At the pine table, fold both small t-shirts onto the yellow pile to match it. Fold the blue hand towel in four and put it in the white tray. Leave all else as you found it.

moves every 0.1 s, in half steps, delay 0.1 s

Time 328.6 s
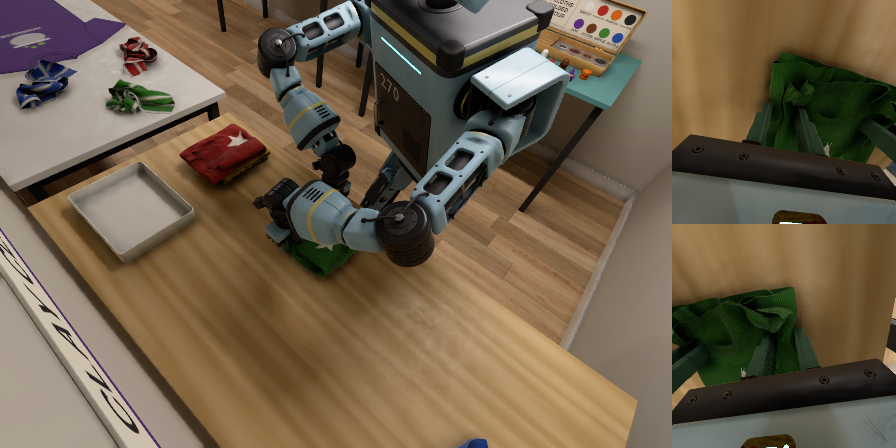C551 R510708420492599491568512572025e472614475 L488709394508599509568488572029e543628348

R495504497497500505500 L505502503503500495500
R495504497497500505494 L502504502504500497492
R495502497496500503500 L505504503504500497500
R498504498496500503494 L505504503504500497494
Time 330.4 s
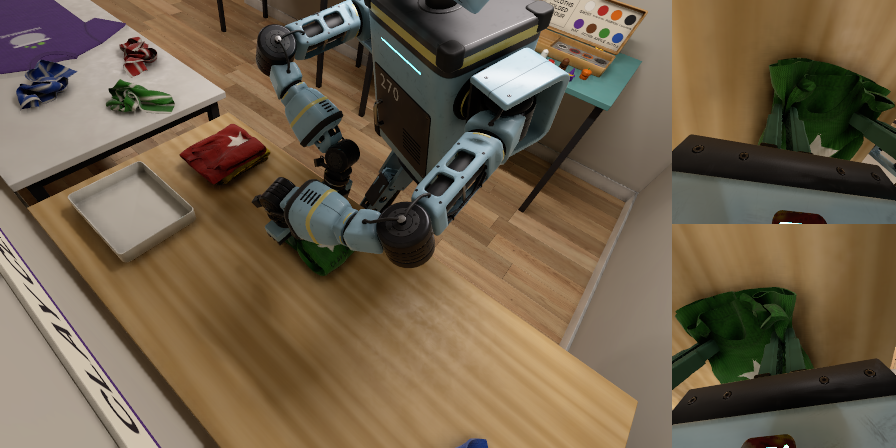C551 R509703418486598485567521571006e471610475 L490703395515598515567479571008e544626347

R498440500500494500500e491452508 L500438500500494500500
R496434503500494500500e490446510 L502434500500494500500
R496434503500494500500e490450512 L502434500500494500500
R496436503502494500500e491454514 L504436497500494498500
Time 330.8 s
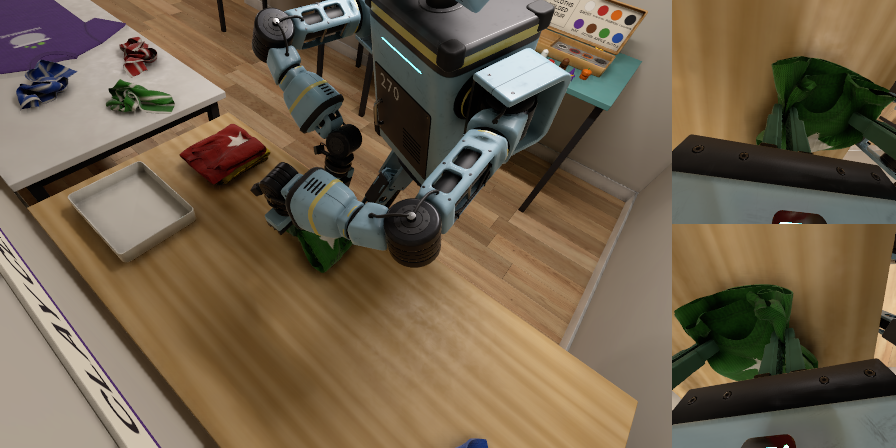C551 R509690419486598484565521573006e469600477 L490690395513598516564479574008e545620343

R496432503500494500500e493452516 L502432498500494498500
R496434503500494500500e493454516 L502434500500496500500
R495436505500492500500e493458518 L502438500500494500500e502466489
R486442511502484500500e488460531 L501442504500486498500
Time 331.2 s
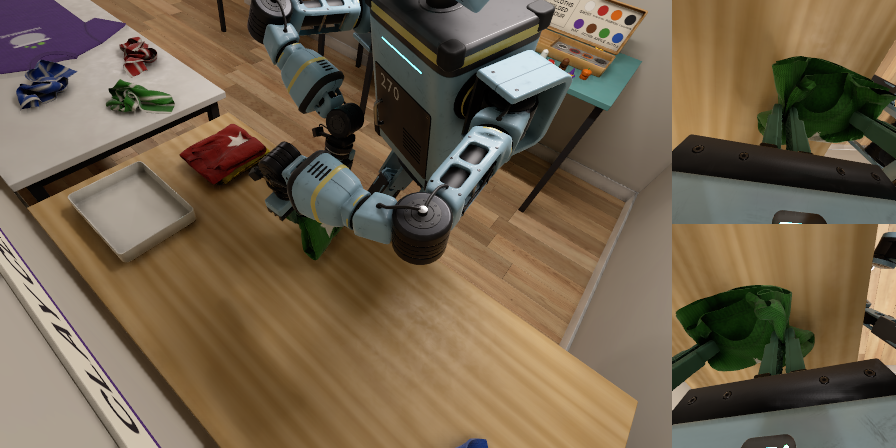C551 R508676419487598483561521576006e467590481 L491676395513598516561480576008e546613341

R477450517500476500500e484462544 L498448511500476498500
R472456522500474498500 L499456515502472500500
R470454524500472500500 L499456515500472500500
R472454524500472500500 L499454515500472500500
